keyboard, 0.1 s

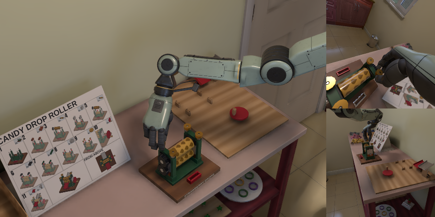R -6 1186 1194, 0 100 0, -37 0 -93, 17, tips 19 38 148, 31 75 150, 8 74 150, -13 49 73. Base. Camera 1358, 0 66 75, 100 0 0

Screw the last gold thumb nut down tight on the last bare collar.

> e5 x15 ring 0 0 -1
